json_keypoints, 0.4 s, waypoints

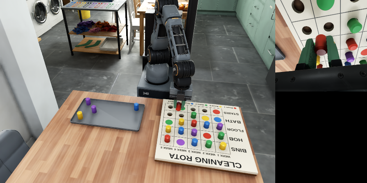R 423 150 1027, 0 -1 -100, -3 100 -1, 23. Base. Camera 1215 131 1665, -79 -18 -59, -21 98 -1
{"arm": {"points": [423.2, 151.1, 1147.3, 423.8, 128.7, 1027.5, 422.6, 171.4, 1027.1]}, "base": [0.0, 0.0, 0.000]}

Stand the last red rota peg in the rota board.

{"arm": {"points": [419.2, 169.3, 1128.0, 419.3, 158.9, 1008.0, 418.8, 178.9, 1007.9]}}
